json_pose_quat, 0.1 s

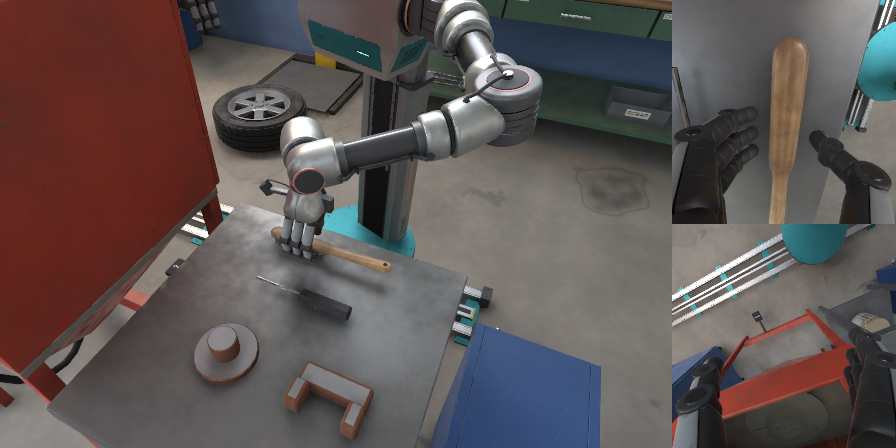R 417 -237 1167, 0 0 -100, 0 100 0, 126, tips 0 -75 145, 23 74 147, 0 74 147, -23 74 147. L 553 319 888, 0 0 -100, -94 -35 0, 53, tips 0 36 145, 23 -35 147, 0 -35 147, -23 -34 147. Base. Camera 949 792 1526, -51 -51 -69, -71 71 0
{"right": {"position": [0.417, -0.237, 1.167], "rotation": [0.000, 0.001, 1.000, 0.000], "gripper": 0.126, "thumb": [0.000, -0.075, 0.145], "index": [0.023, 0.074, 0.147], "middle": [0.000, 0.074, 0.147], "ring": [-0.023, 0.074, 0.147]}, "left": {"position": [0.553, 0.319, 0.888], "rotation": [0.001, 0.820, -0.572, 0.000], "gripper": 0.053, "thumb": [0.000, 0.036, 0.145], "index": [0.023, -0.035, 0.147], "middle": [0.000, -0.035, 0.147], "ring": [-0.023, -0.034, 0.147]}, "base": [0.000, 0.000, 0.000]}

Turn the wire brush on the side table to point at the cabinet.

{"left": {"position": [0.553, 0.319, 0.898], "gripper": 0.054, "thumb": [0.000, 0.037, 0.145]}}
